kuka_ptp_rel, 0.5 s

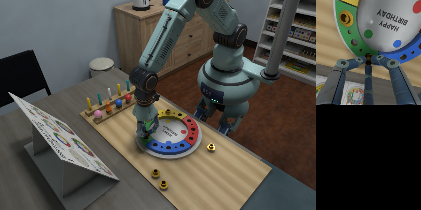R joints -1 36 93 -1 41 -75, 518 13 79, 0 0 -100, 22 97 0, 14, tips 0 -14 146, 13 7 146, -14 8 146. Torso joints 236. Base. Camera 934 518 744, -54 -56 -63, -72 69 0

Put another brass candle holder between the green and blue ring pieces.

PTP_REL {A1 0.01, A2 0.92, A3 0.03, A4 -0.01, A5 -0.95, A6 0.01}
GRIP(0.0)
